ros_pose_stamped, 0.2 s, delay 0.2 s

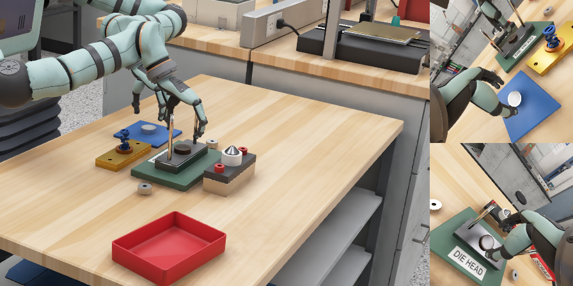R 609 -20 91, 0 0 -100, 100 0 0, 54, tips 13 6 104, 18 73 105, 4 73 105. L 453 98 58, 0 0 -100, -100 1 0, 55, tips 13 -6 104, 18 -73 106, 3 -73 106. Base. Camera 1242 -1230 619, -39 84 -38, 89 45 8
right_pose: {position: {x: 0.6095, y: -0.0196, z: 0.0908}, orientation: {x: 0.709, y: 0.705, z: 0.000, w: 0.001}}
right_gripper: {position: 0.0543}
right_thumb: {thumb_x: 0.0130, thumb_y: 0.0058, thumb_z: 0.1042}
right_index: {index_x: 0.0178, index_y: 0.0726, index_z: 0.1055}
right_middle: {middle_x: 0.0036, middle_y: 0.0727, middle_z: 0.1051}
left_pose: {position: {x: 0.4533, y: 0.0980, z: 0.0578}, orientation: {x: -0.704, y: 0.710, z: -0.001, w: 0.000}}
left_gripper: {position: 0.0547}
left_thumb: {thumb_x: 0.0129, thumb_y: -0.0057, thumb_z: 0.1044}
left_index: {index_x: 0.0181, index_y: -0.0729, index_z: 0.1056}
left_middle: {middle_x: 0.0033, middle_y: -0.0730, middle_z: 0.1056}
base: {forward: 0.0000, left: 0.0000, turn_left: 0.000}

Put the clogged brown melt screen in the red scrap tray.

right_pose: {position: {x: 0.6100, y: -0.0199, z: 0.0866}, orientation: {x: 0.709, y: 0.705, z: 0.000, w: 0.001}}
right_gripper: {position: 0.0475}
right_thumb: {thumb_x: 0.0130, thumb_y: 0.0108, thumb_z: 0.1042}
right_index: {index_x: 0.0178, index_y: 0.0691, index_z: 0.1055}
right_middle: {middle_x: 0.0036, middle_y: 0.0687, middle_z: 0.1051}
left_pose: {position: {x: 0.4539, y: 0.0979, z: 0.0584}, orientation: {x: -0.704, y: 0.710, z: -0.001, w: 0.000}}
left_gripper: {position: 0.0544}
left_thumb: {thumb_x: 0.0129, thumb_y: -0.0051, thumb_z: 0.1049}
left_index: {index_x: 0.0181, index_y: -0.0735, index_z: 0.1056}
left_middle: {middle_x: 0.0033, middle_y: -0.0728, middle_z: 0.1055}
base: {forward: 0.0000, left: -0.0001, turn_left: 0.000}
